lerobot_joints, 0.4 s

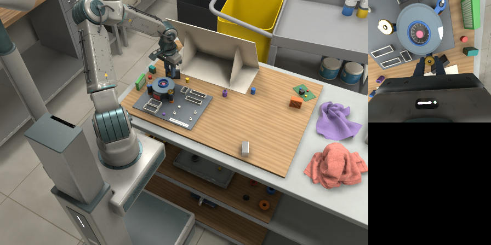R joints -48 47 -55 110 50 51 160, 537 63 94, 0 0 -100, 24 97 0, 24. Torso joints 524. Base. Camera -473 -606 1180, 55 33 -77, 48 -88 -3
{"j1.pos": -47.9, "j2.pos": 46.8, "j3.pos": -54.9, "j4.pos": 109.9, "j5.pos": 50.1, "j6.pos": 50.9, "j7.pos": 160.4, "grip.pos": 22, "t1.pos": 523.5, "forward.pos": 0.0, "left.pos": 0.0, "turn_left.pos": 0.0}

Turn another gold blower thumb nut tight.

{"j1.pos": -47.9, "j2.pos": 46.7, "j3.pos": -54.7, "j4.pos": 109.9, "j5.pos": 50.0, "j6.pos": 50.8, "j7.pos": 160.1, "grip.pos": 36, "t1.pos": 523.5, "forward.pos": 0.0, "left.pos": 0.0, "turn_left.pos": 0.0}
